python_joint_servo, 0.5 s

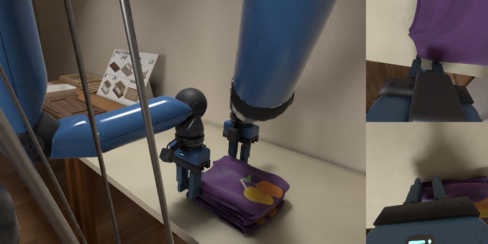R joints -25 35 50 0 -85 -143, 579 16 813, 0 0 -100, -20 -98 0, 30. L joints -29 -5 106 0 -100 17, 363 60 812, 0 0 -100, -20 -98 0, 30. Torso joints 716. Base. Camera -127 -244 1199, 79 52 -34, 56 -83 1
right.servo_j([-0.436, 0.606, 0.873, -0.003, -1.480, -2.499])
right.gripper.move(0.030)
left.servo_j([-0.504, -0.093, 1.842, -0.002, -1.747, 0.304])
left.gripper.move(0.030)
torso.move(0.716)
base.move(0.000, 0.000, 0.000)

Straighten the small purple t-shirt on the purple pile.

right.servo_j([-0.418, 0.665, 0.784, -0.004, -1.449, -2.518])
left.servo_j([-0.513, -0.118, 1.883, -0.001, -1.765, 0.314])
